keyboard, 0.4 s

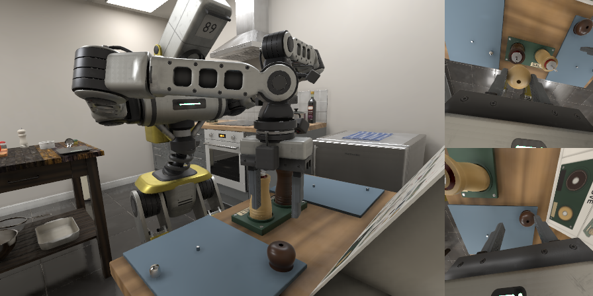R 85 182 388, 0 100 0, 84 0 -55, 62. L 135 83 587, 0 100 1, -74 0 -67, 46. Base. Camera 284, -1 19 98, 100 5 0

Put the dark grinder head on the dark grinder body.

R> d1 f30 s28 q9 L> a42 f3 s57 x6
